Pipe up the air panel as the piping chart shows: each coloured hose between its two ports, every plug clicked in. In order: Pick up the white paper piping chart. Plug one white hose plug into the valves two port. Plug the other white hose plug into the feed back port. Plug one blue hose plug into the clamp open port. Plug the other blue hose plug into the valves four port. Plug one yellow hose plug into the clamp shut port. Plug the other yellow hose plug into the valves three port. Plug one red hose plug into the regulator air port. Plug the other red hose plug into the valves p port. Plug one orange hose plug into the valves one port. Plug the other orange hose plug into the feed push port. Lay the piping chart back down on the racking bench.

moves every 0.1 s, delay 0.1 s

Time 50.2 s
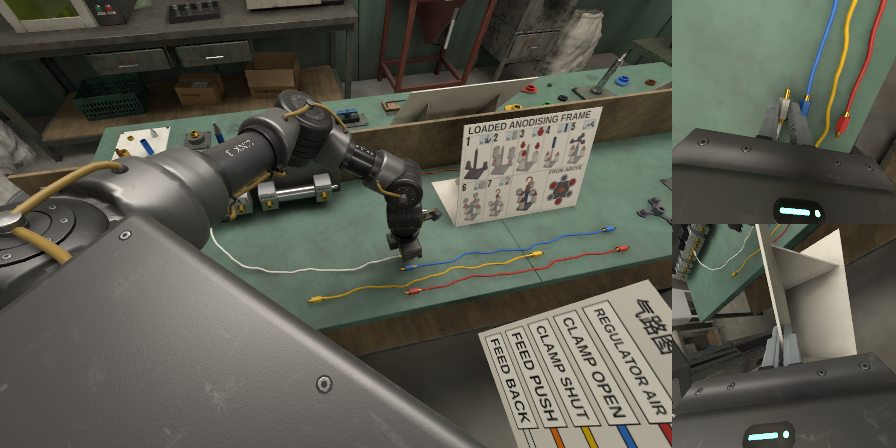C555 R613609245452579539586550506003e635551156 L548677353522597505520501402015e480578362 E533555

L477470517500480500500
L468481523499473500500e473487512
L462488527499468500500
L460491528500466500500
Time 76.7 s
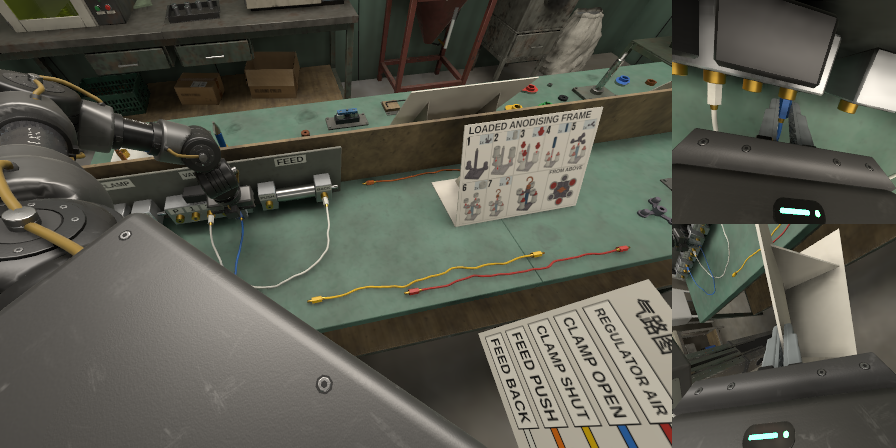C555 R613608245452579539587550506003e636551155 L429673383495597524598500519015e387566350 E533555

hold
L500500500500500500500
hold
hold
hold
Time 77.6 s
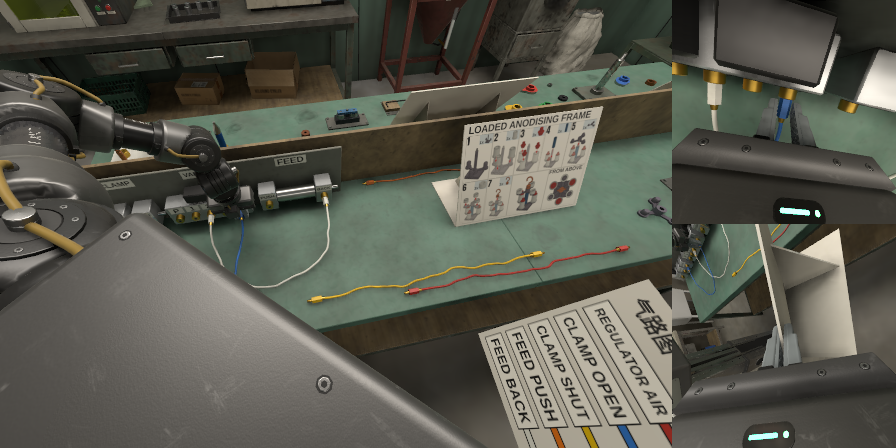C555 R613608245452579539587550506003e636551156 L429673383495597524598500519028e387566350 E533555

hold
hold
L500496499
L501486495
L504476490500499500500
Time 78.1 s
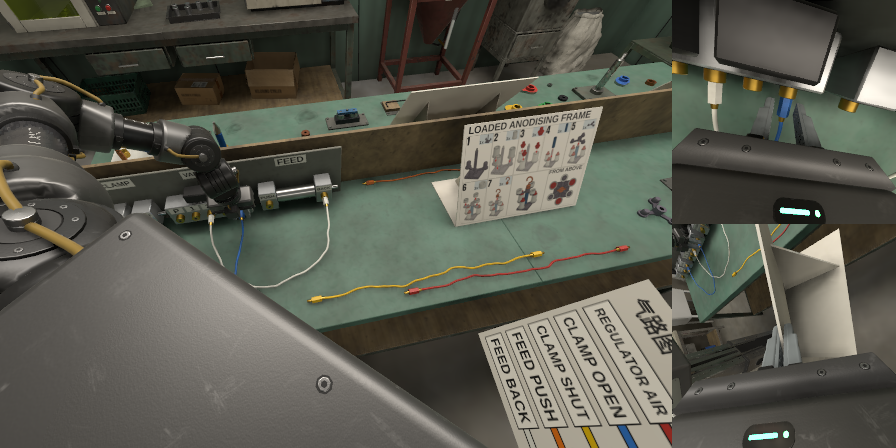C555 R613608245452579539586550506003e635551155 L429672383495597524598500519028e386565350 E533555

L508470483499496500500
L514471478499490500503
L524479474500482500500
L533489470500476500500
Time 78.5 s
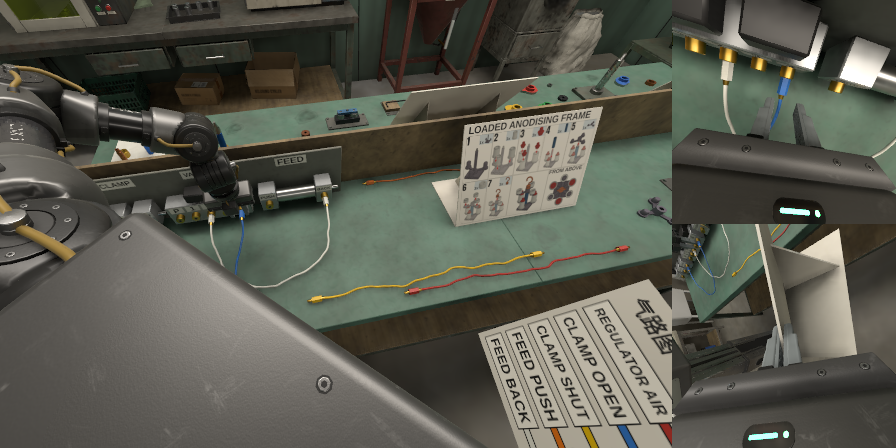C555 R613608245452579539587550506003e636551156 L434660376493597523596500529031e388562351 E533555

L539497467499471500500e554505536
L542501465499468500500e570500540
L543502464499466501500e581492540
L543502463499466501500e586489533
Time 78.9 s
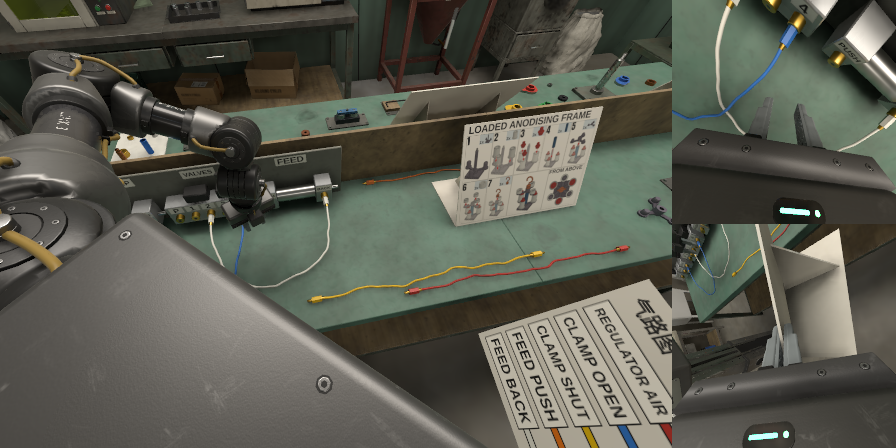C555 R613608245452579539587550506003e636551156 L450659361486597518576499565031e413563365 E533555

L543501463499466500500e588486523
L543501463499466500500e580491514
L543501463499466500500e570499506
L542502463499467500500e565500500
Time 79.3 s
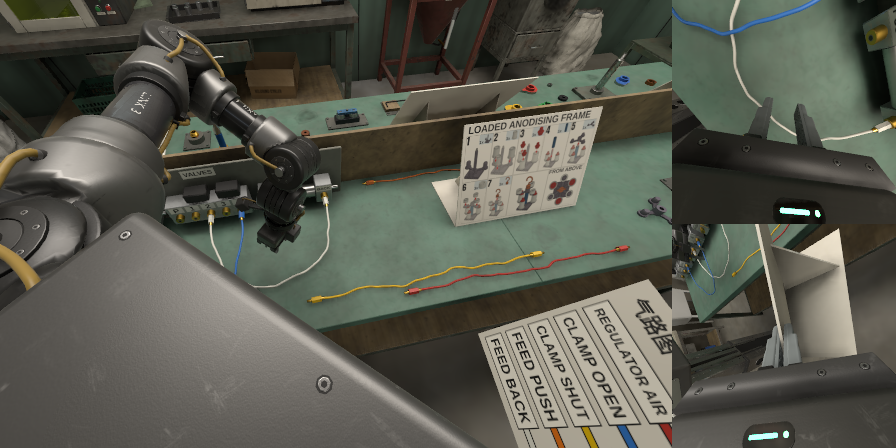C555 R613609245452579539587550506003e635551156 L467660346479597509537499593031e445560372 E533555

L541503464499468500500e559501496
L539505467500471500500e550504494
L535511470500477500500
L528516476499484499500
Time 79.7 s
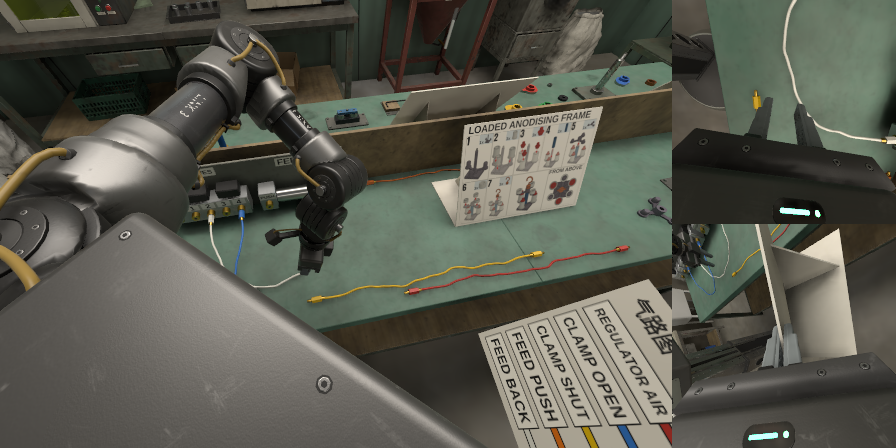C555 R613609245452579539586550506003e635551156 L484661332477597500495499600031e467562369 E533555

L519518483499491499500
L511515490
hold
L501502498
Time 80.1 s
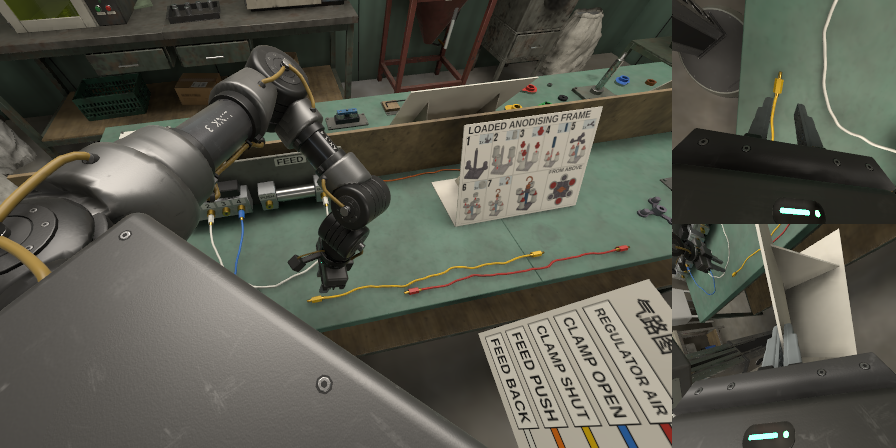C555 R613608245452579539586550506003e635551156 L491668325478597496484500599031e473568367 E533555

hold
hold
L495509498500499500500
L490518495
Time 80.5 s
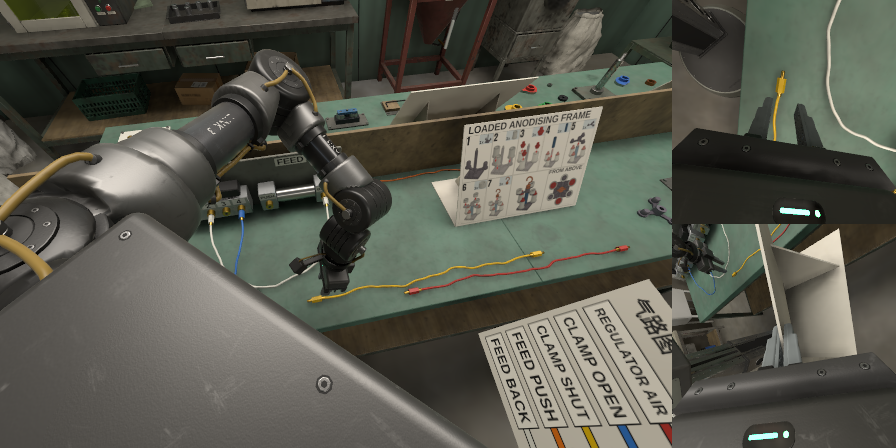C555 R613608245452579539586550506003e635551156 L491668325478598496484500599031e473569367 E533555

L487524493500499500500
L489526494500499500500
L493526496
L497523498
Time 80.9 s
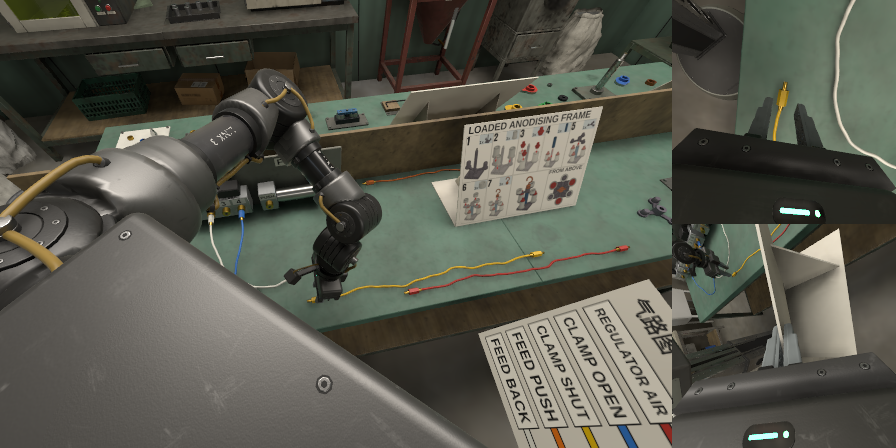C555 R613608245452579539587550506003e636551156 L487678323478597496482500598031e471578365 E533555

L499518500
L500513500
L500507500e503503498
hold
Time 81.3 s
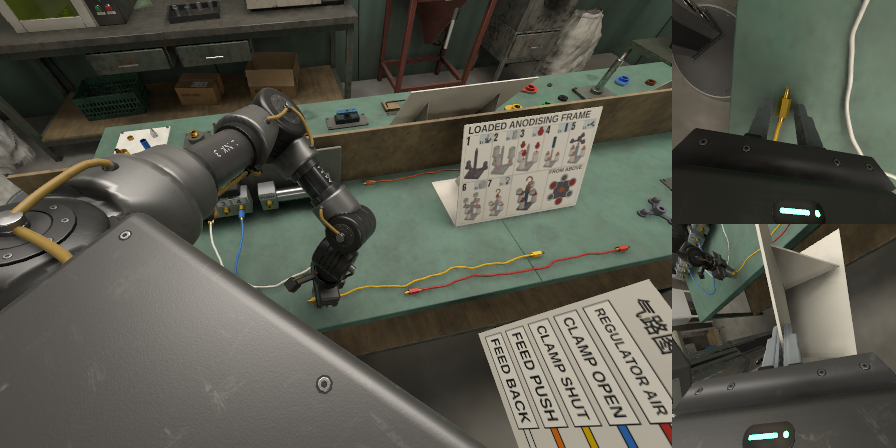C555 R613608245452579539586550506003e635551156 L486685323478597496482500598031e470582364 E533555

hold
L500500500500500500469
hold
hold
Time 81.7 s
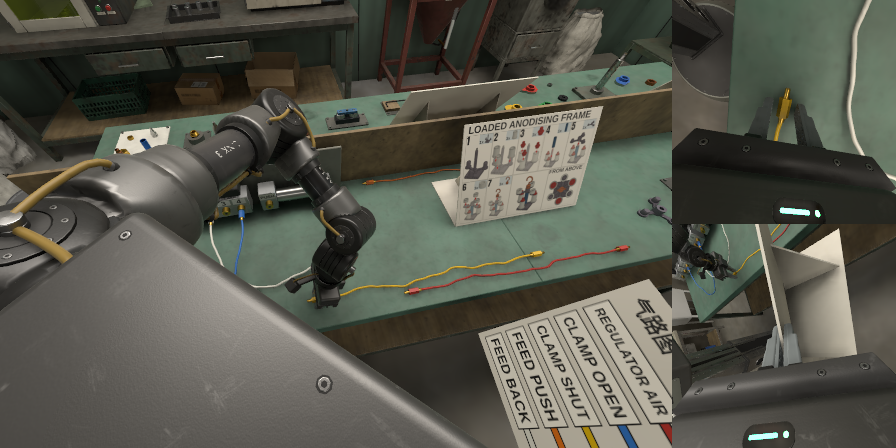C555 R613608245452579539586550506003e635551156 L486685323478597496482500598029e471582364 E533555

hold
hold
hold
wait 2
L498488499
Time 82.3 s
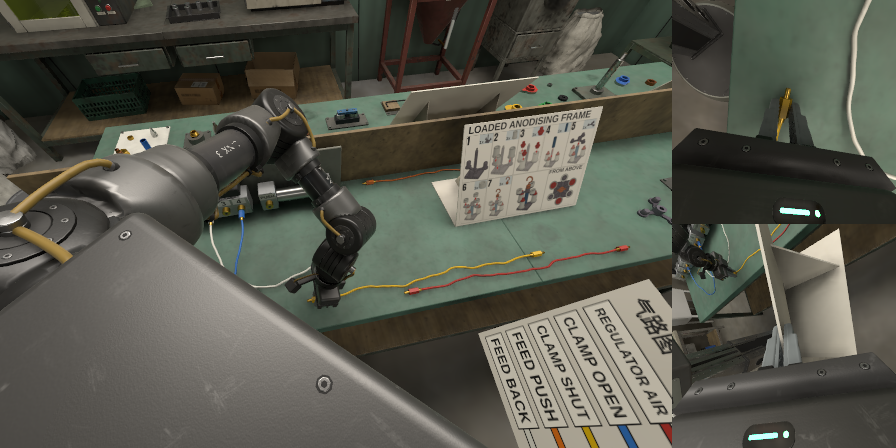C555 R613608245452579539586550506003e635551156 L486685323478597496482500598015e471582364 E533555

L494476499
L483470499499501500500
L470472498498503500500
L454482497496504500500
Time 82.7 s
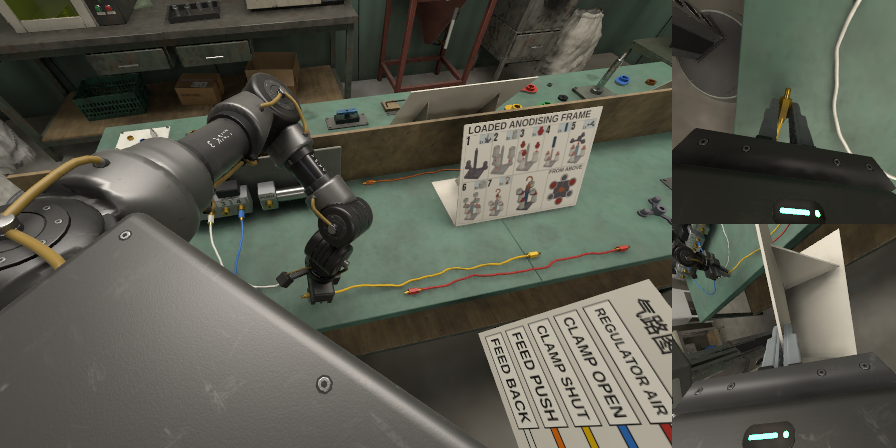C555 R613609245452578539586550506003e635551156 L480674322478597495484501599015e465575368 E533555

L442491495495505499500
L435497494495505499500e425504502
L433498494495505499500e418503495
L433499494495505500500e413502487
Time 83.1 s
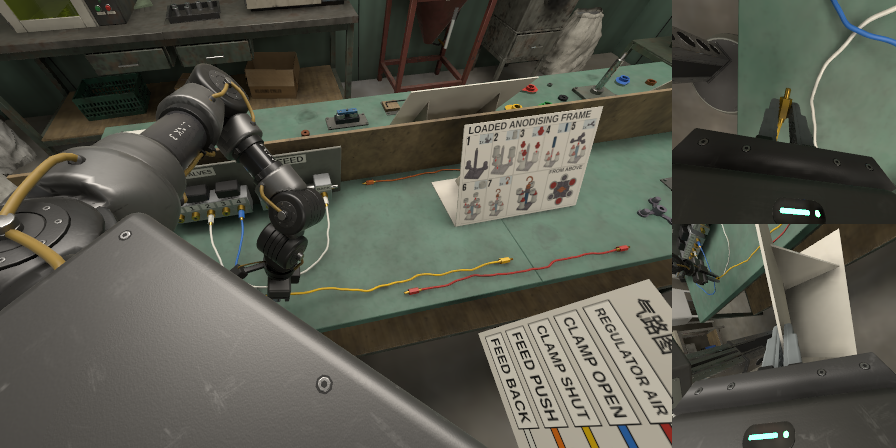C555 R613608245452579539586550506003e635551155 L455672320479597490491508599015e436575369 E533555

L435498495495506500500e412498478
L434498497496507500500
L435498499496508500500e417486463
L434497502497511500500e422481456
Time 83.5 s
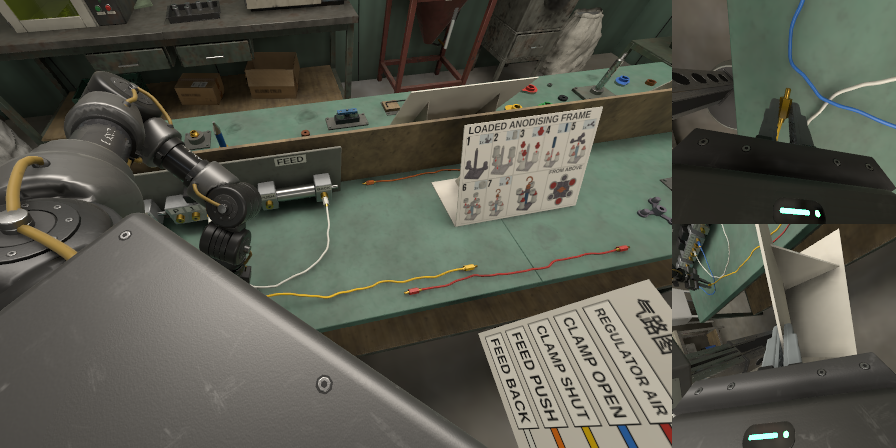C555 R613609245452579539586550506003e635551156 L428671319478596486501515599015e400572358 E533555

L435497507498515500500
L436496513500519500500
L438495518501522500500
L440494525502527500500
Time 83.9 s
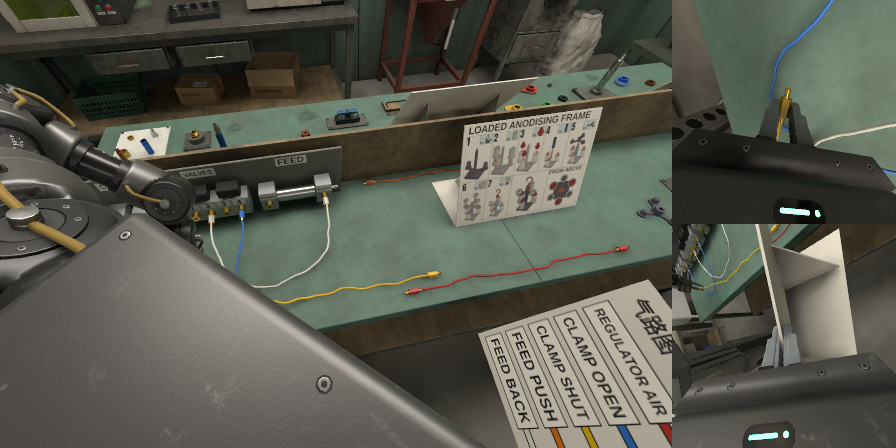C555 R613609245452579539587550506003e636551156 L401670325474596490525516595015e374561338 E533555

L443494530504531499500
L445493534505533498500e466473444
L445492537505535497500e470477443
L447493538505536496500
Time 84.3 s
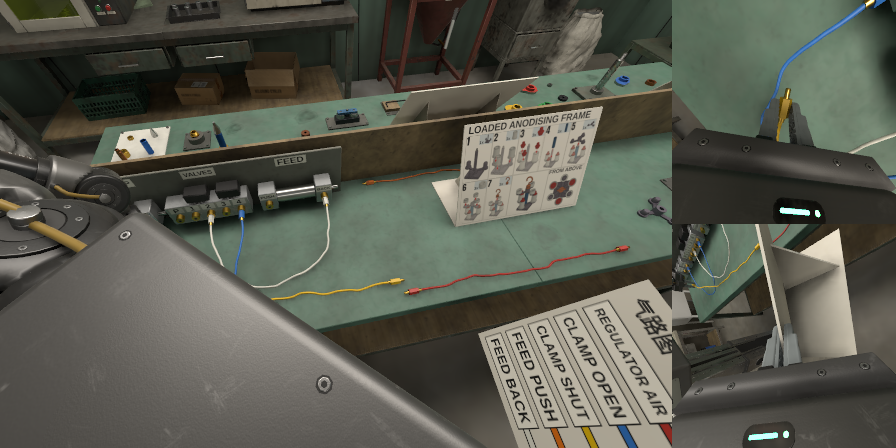C555 R613608245452579539586550506003e636551156 L378667338476597506565511575015e360550316 E533555

L449493538504536495500
L453493536504533495500
L458494533503529496500
L467499526502523497500e499501497
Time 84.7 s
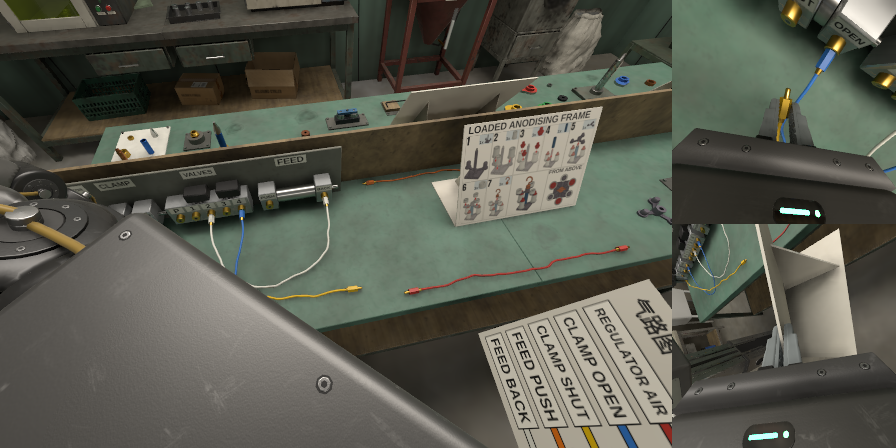C555 R613608245452579539586550506003e636551156 L358664353488597519592503539015e356545306 E533555

L475505520501517498500
L482511516501511498500
L486516512501507499500
L490518509501504500500
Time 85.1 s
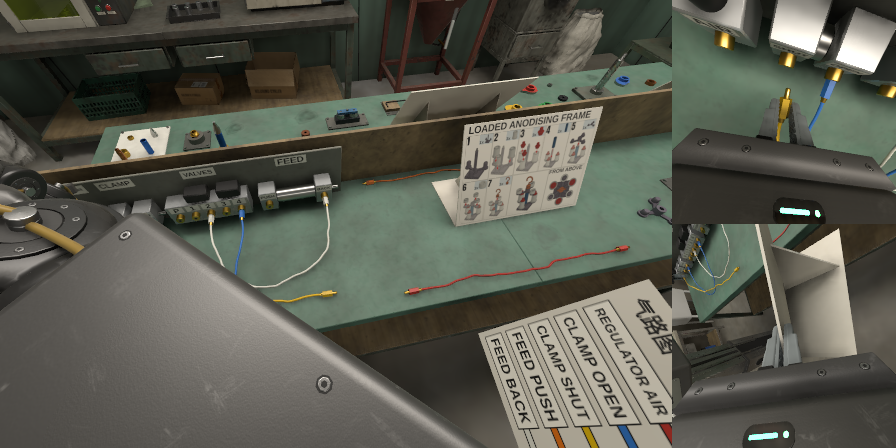C555 R613608245452579539586550506003e636551156 L349668360495597522598500521015e357548310 E533555

L493517507500502500500
L496511504
hold
L500500499
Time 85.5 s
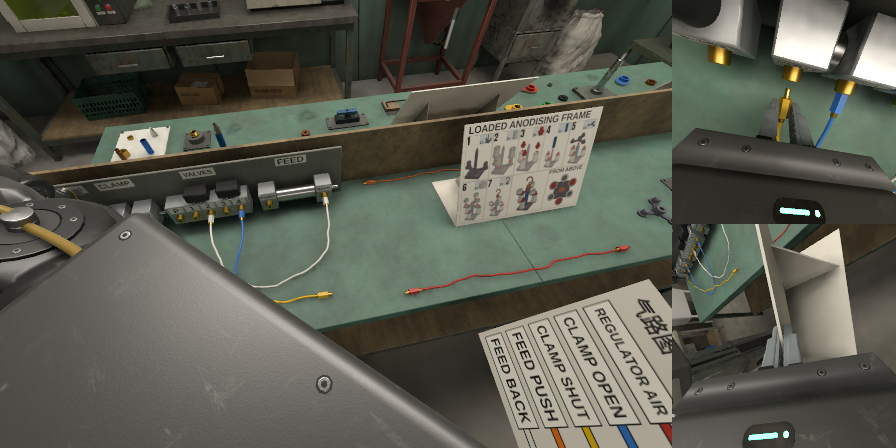C555 R613608245452579539587550506003e636551155 L347673362495597522598500520015e359551315 E533555

hold
hold
hold
L499501503e503499505
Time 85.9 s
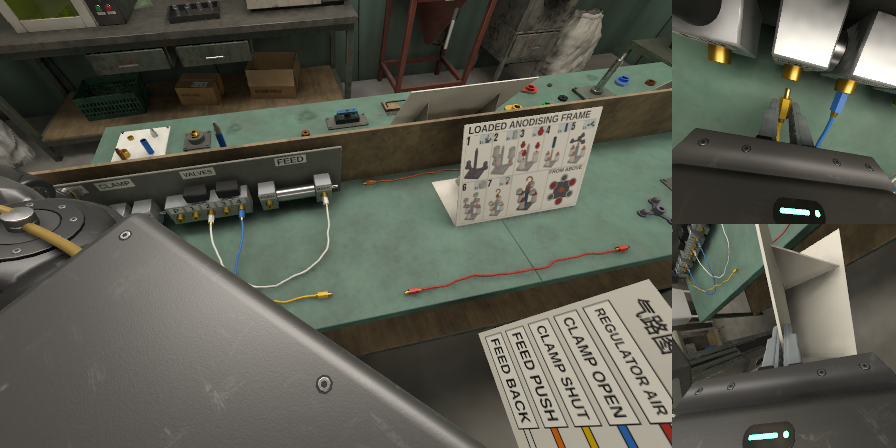C555 R613608245452579539586550506003e635551156 L348673362495597522598500520015e359551315 E533555

L499501505e504499508
L499500507500501500500e505500509
L499500507e505500507
L499500507e505501507
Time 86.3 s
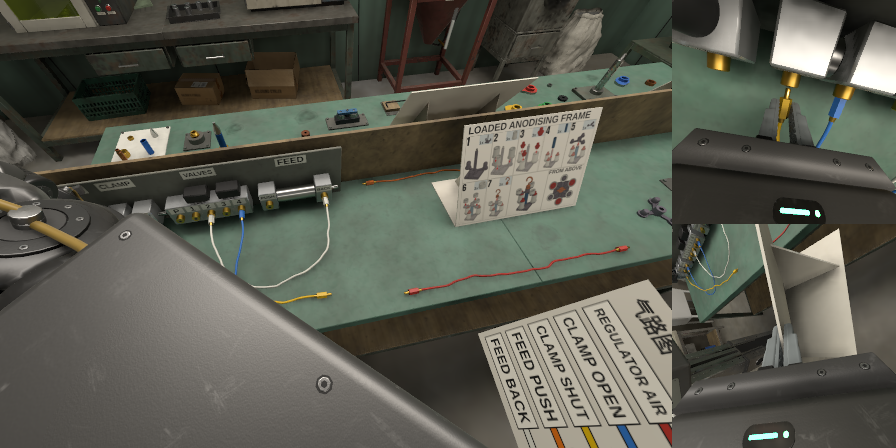C555 R613609245452579539587550506003e636551156 L347674364496597522598500519015e361551318 E533555

L498500507501500500500e503501506
L498500510e502501506
L498501513502500500500e503502506
L497501515e502503506
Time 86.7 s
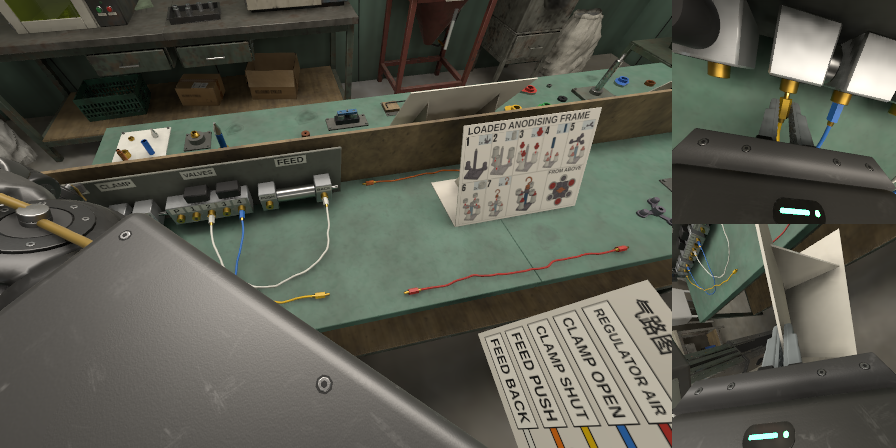C555 R613609245452578539586550506003e635551156 L347674367496597522598500519015e362552321 E533555

L497501515503500501500e502503505
L497501514504500501500e501502504
L498501513505499501500e501499502
R499499502 L500501504503500500500e500497500
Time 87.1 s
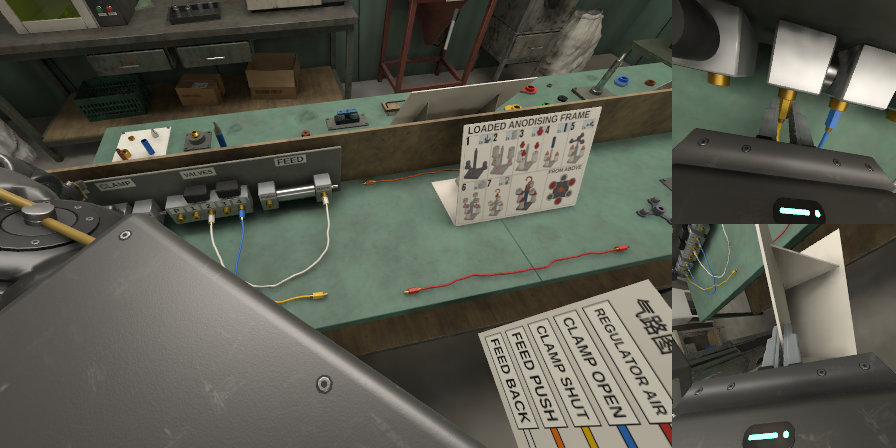C555 R613609245452578539586550507003e635551156 L346673368495597524598500519015e362552322 E533555

Re500500499 L501501499501500500500e500497501
L501501498
R500499501 L501500498
L502500498499500499500
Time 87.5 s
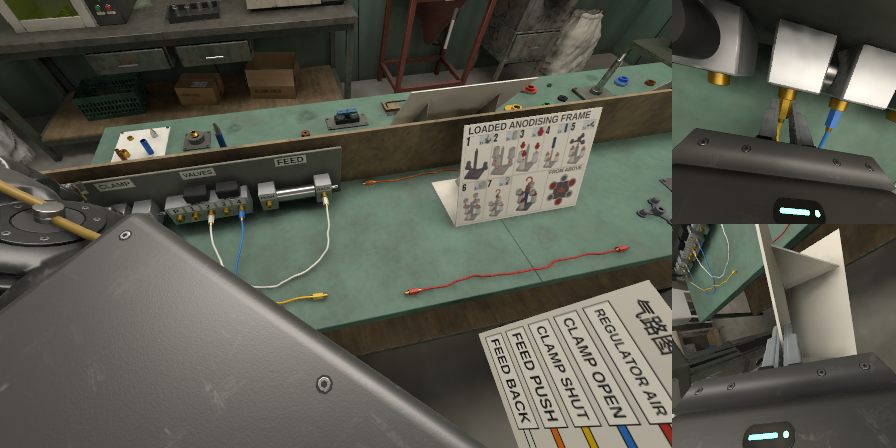C555 R613609245452579539587550506003e636551155 L346673367495597525598500519015e362551321 E533555

hold
hold
L500500500500500500500
hold
hold
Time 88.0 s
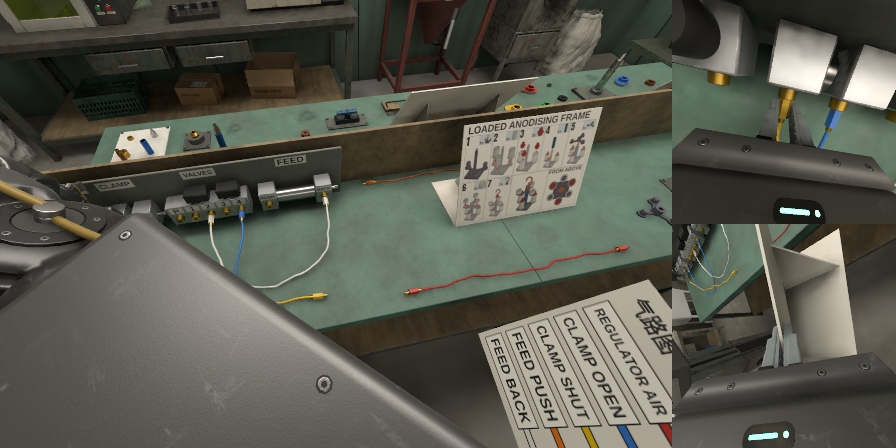C555 R613609245452579539587550506003e636551156 L346673367495597524598500519015e362551322 E533555

hold
L500500499500500500513
hold
hold
hold
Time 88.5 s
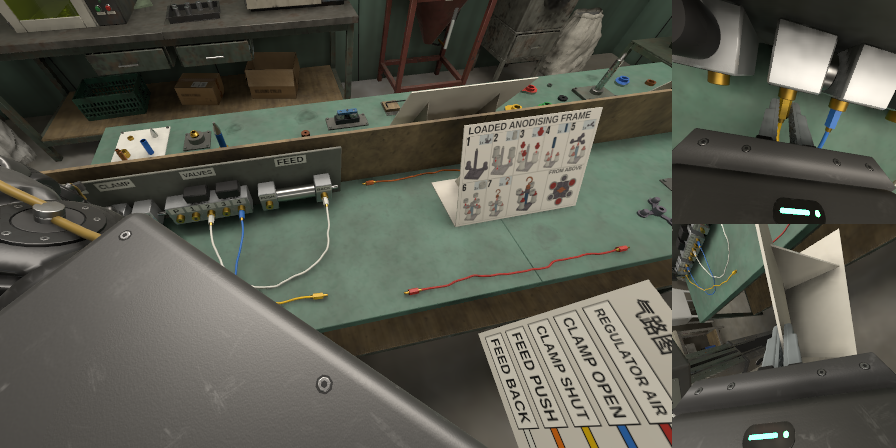C555 R613609245452579539587550506003e636551156 L346674367495597524598500519027e362551322 E533555

L500495498
L502486495
L507476490500502500500
L514469485500504500500
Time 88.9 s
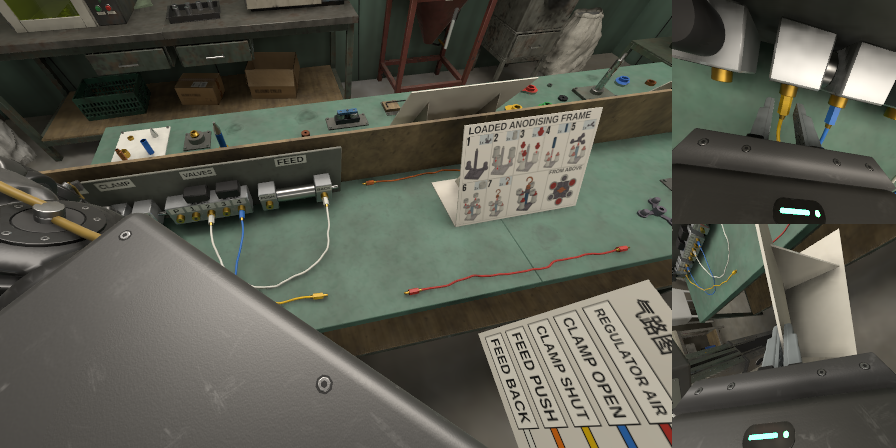C555 R613609245452579539587550506003e636551155 L347670366495597524598500519028e360546317 E533555

R500499498 L524470483499508499503
L537481483499513499500
L550493484500518500500e498491491
L558502485500521500500e499499497
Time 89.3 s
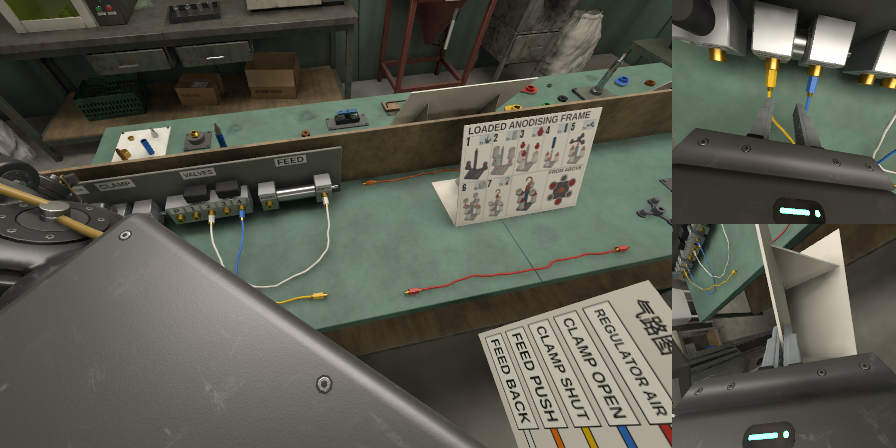C555 R613609245452579539587550506003e635551156 L359660359499597524600500505031e358538310 E533555

L562505485499523499500
L563505484499523499500
R500499501 L563505483500523500500
L562505483500523500500
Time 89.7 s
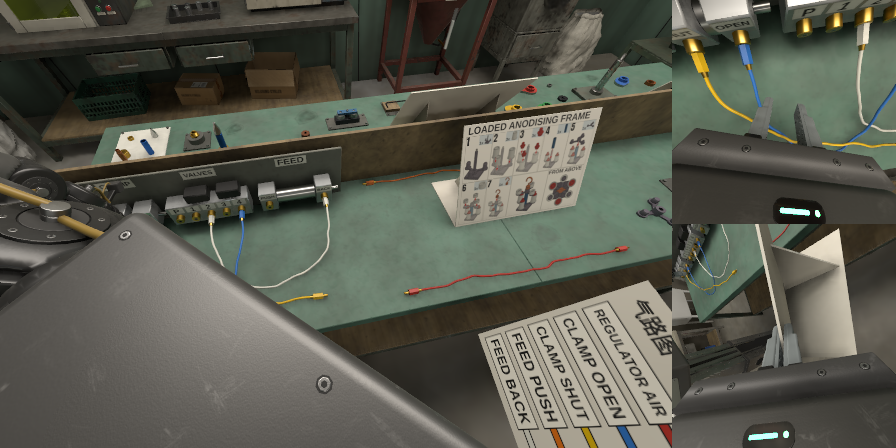C555 R613609245452579539587550506003e636551156 L384662352506597523596500473031e359540313 E533555

R500499500 L564505484499523499500
L564505484499523499500
L563505484500523500500
L562505484500523500500
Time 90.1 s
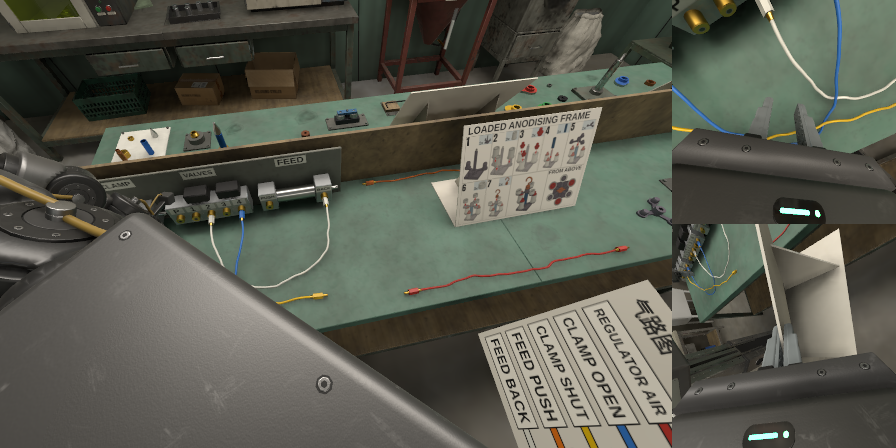C555 R613609245452579539587550506003e636551156 L411664345513597519582500443031e363548323 E533555

L563505484500523500500
L563505483499523500500
L564504484499523500500
L564504485500524500500e542539543
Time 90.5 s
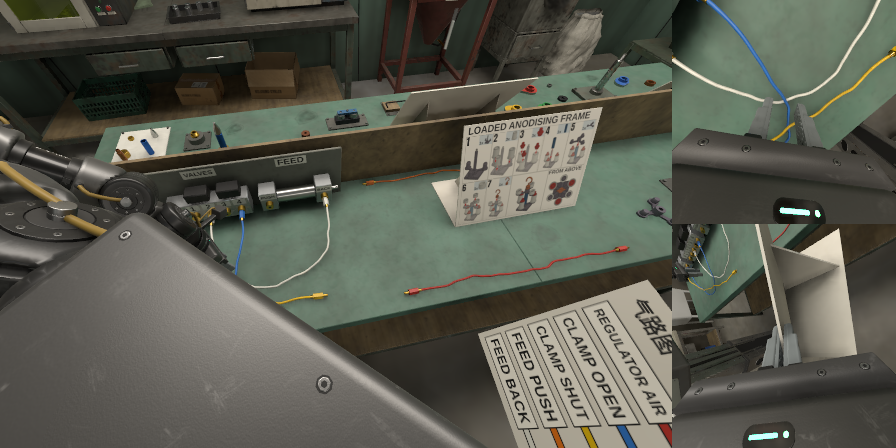C555 R613609245452579539587550506003e636551156 L436666338518597514559500419031e374562337 E533555

L563505485500523500500e552538545
L561505484500522500500e561535544
L558505484500521500500
L553507486500518501500
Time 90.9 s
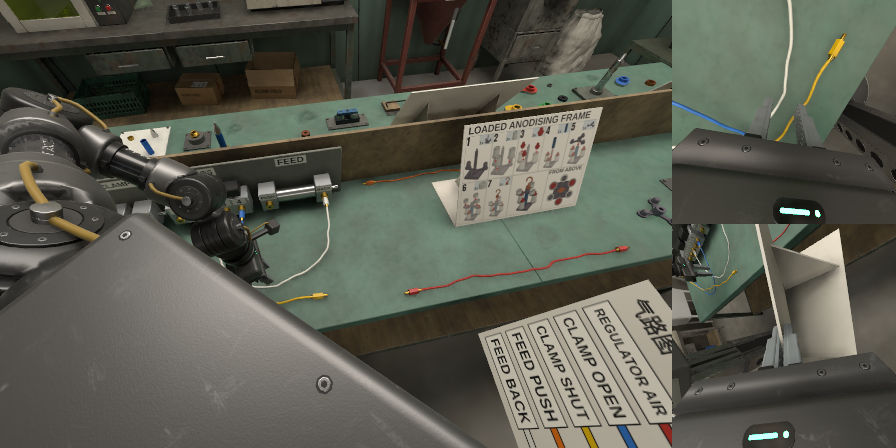C555 R613609245452579539587550506003e636551156 L462667331522597507530500404031e397577355 E533555

L544508489500513501500
L532510491500508500500
L520509494
L509505497500501500500
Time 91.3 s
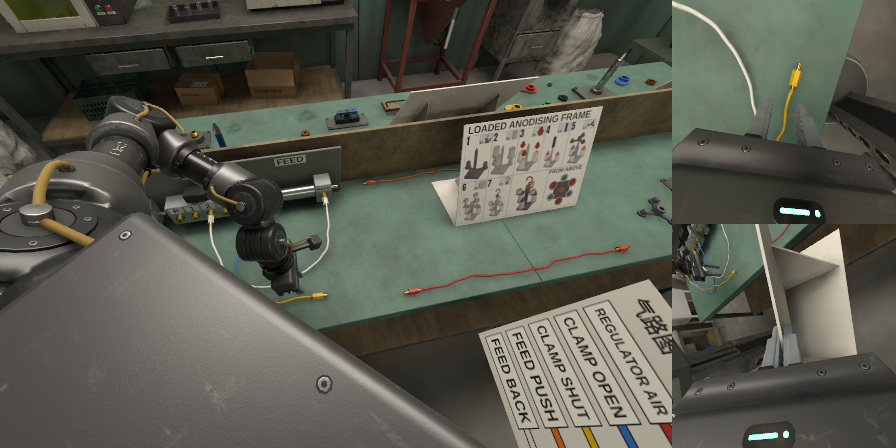C555 R613609245452579539586550506003e635551156 L479671326522597503513500401031e415584361 E533555

hold
L500500500
hold
hold
L505504499500501500500
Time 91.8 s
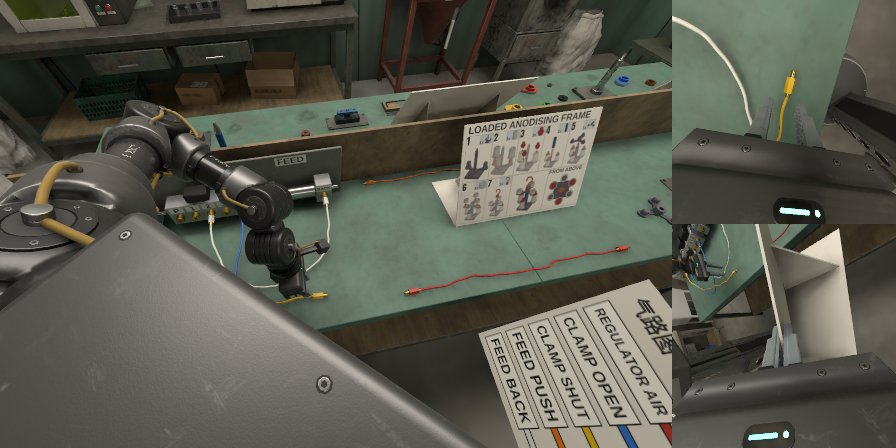C555 R613609245452579539586550506003e635551156 L481672326522597503513500401031e417585361 E533555

L512510498500502500500
L516516498500502500500
L515520498499502500500
L509521499
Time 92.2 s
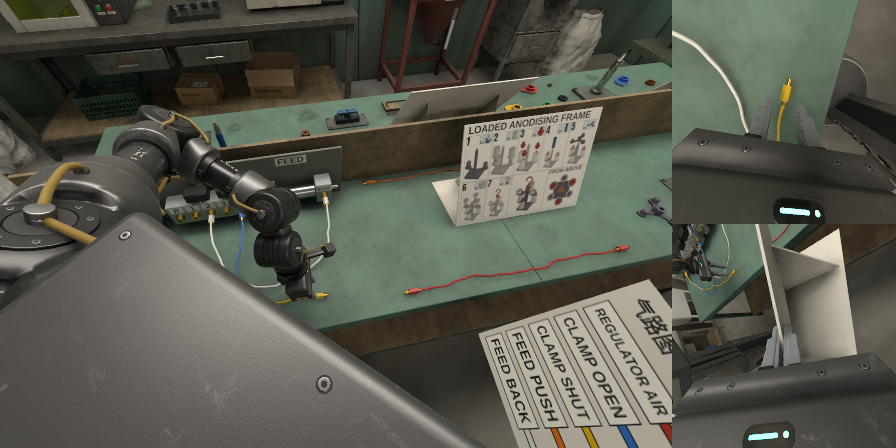C555 R613608245452579539587550506003e635551156 L485677325522597503510500401031e423590361 E533555

L503520499
L500516500
L499512500
L499507500
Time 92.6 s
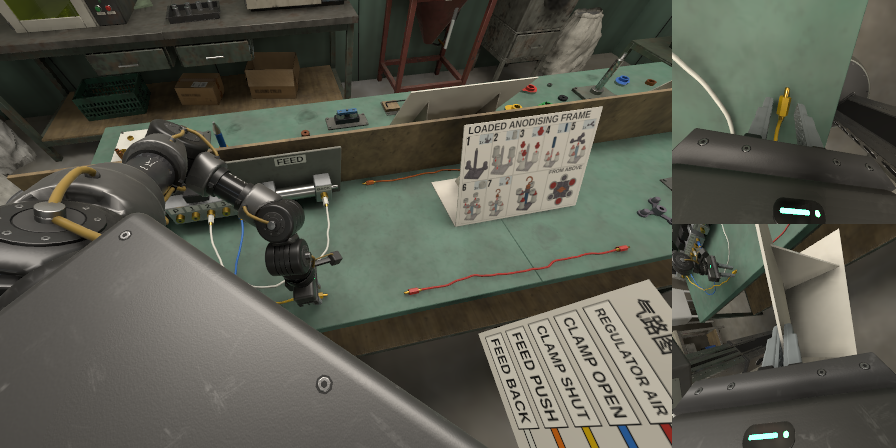C555 R613608245452579539587550506003e636551156 L487684325522598502510500400031e423594359 E533555

hold
L500500500
L500500500501500500469
hold
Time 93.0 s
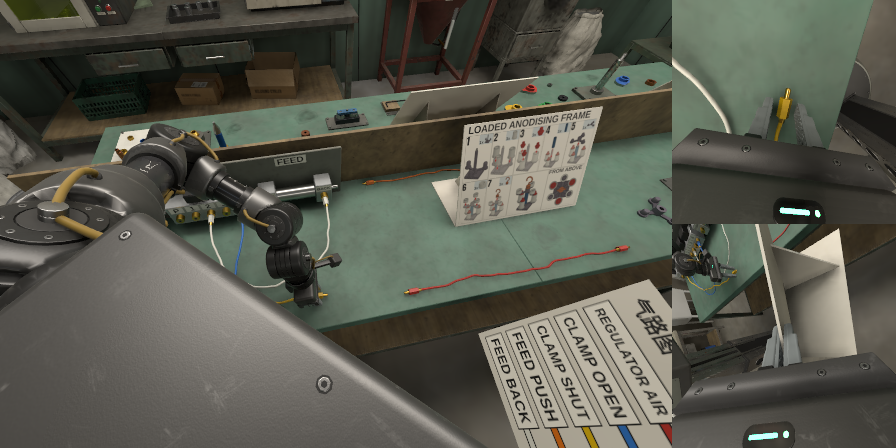C555 R613609245452579539586550506003e635551156 L487685325522597502510500400031e422595359 E533555

hold
hold
hold
hold
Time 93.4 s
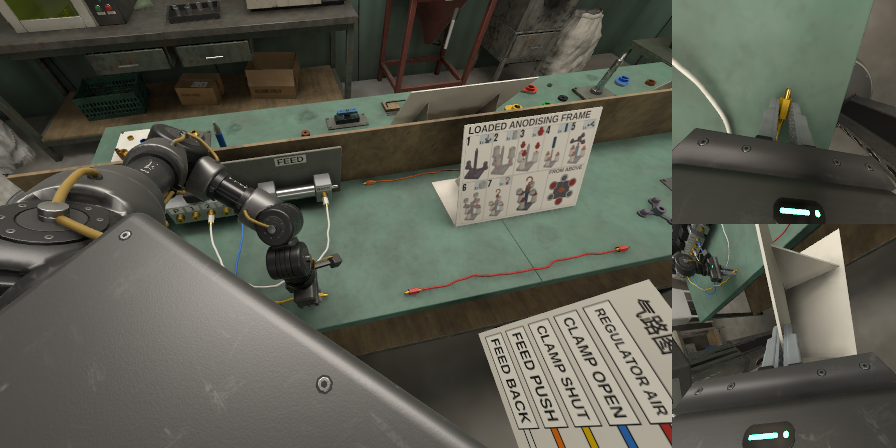C555 R613609245452579539586550506003e635551156 L487685325522597503510500400015e422595358 E533555

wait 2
L499488501
L496476503499498500500e500482508
L489469509499491500500e492475509
L479470516500484500500e480473505
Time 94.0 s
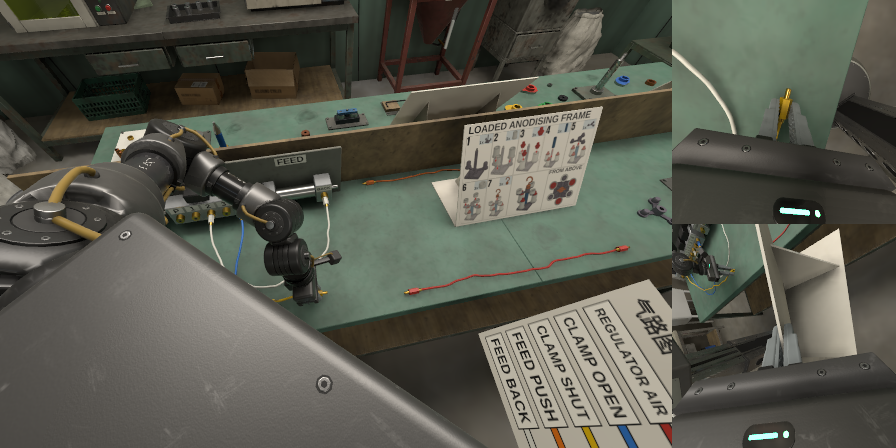C555 R613609245452579539587550506003e635551156 L486679326522597502512500401015e421589361 E533555

L467476525500476500500e464473498
L458484532500470500500e453473490
L454489536500466500500e450474485
L453490537500465500500e453474482
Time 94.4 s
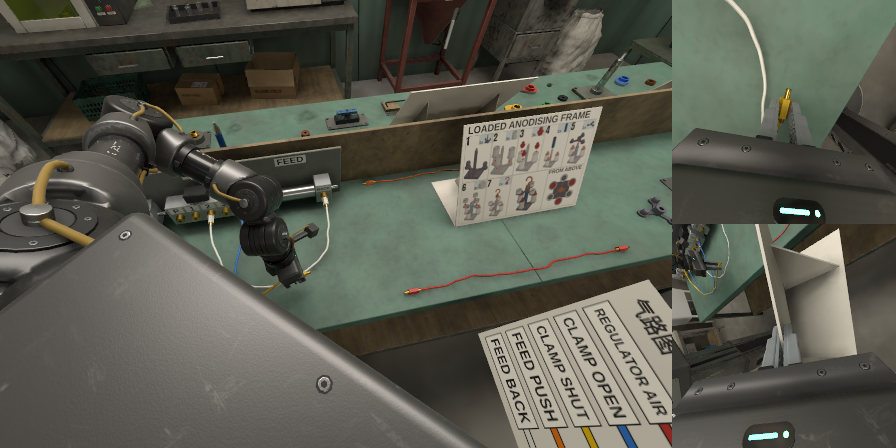C555 R613609245452578539586550506003e635551156 L472670337520597510547499412015e403578358 E533555

L452490537500465500500e457475480
L452490537500465501500e463476481
L452490537500465501500e468478481
L453490537501465500500e473478482
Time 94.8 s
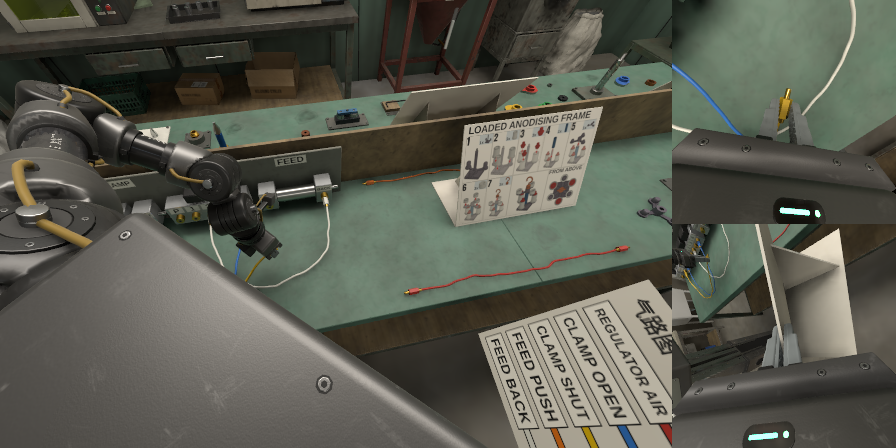C555 R613609245452579539586550506003e635551156 L452666353513598518584499446015e387567350 E533555

L452491536501465500500e477482482
L453491535500466501500
L459493531500471501500
L466496525500476500500
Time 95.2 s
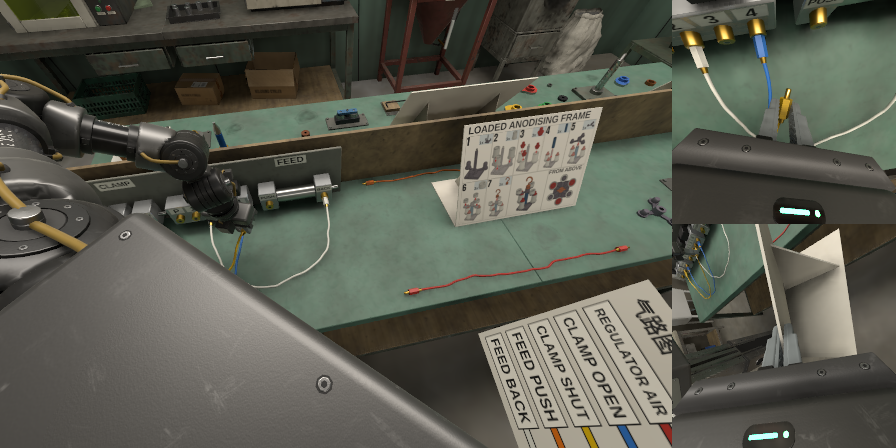C555 R613609245452579539587550506003e636551156 L433662368502598522600500492015e379561344 E533555

L474504518500482500500
L480511512500488500500
L485518508500492501500
L489521505500495501500
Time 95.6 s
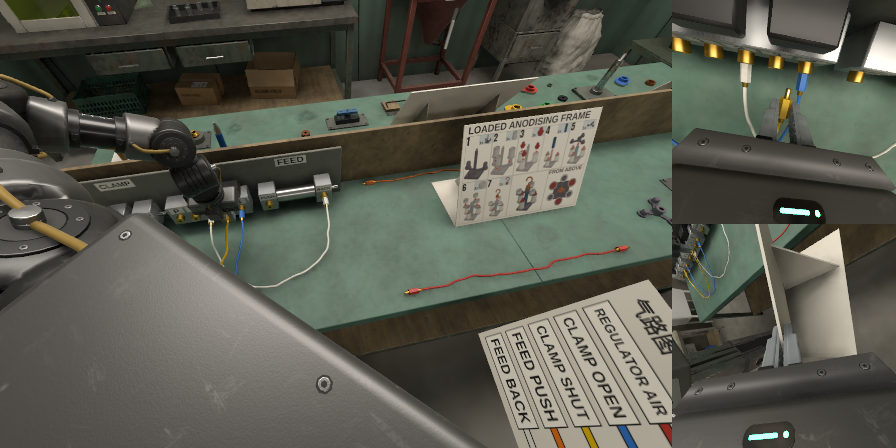C555 R613609245452579539586550506003e635551156 L423665375497598522599500516015e378561342 E533555

L492522502
L494519500
L497512499
hold
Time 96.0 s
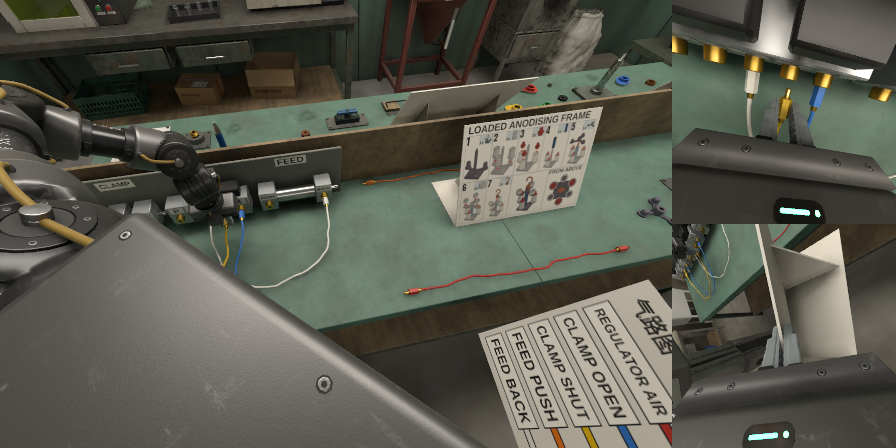C555 R613609245452579539586550506003e635551156 L420673376495598522598500519015e379564343 E533555

hold
hold
L499499503
L498498506
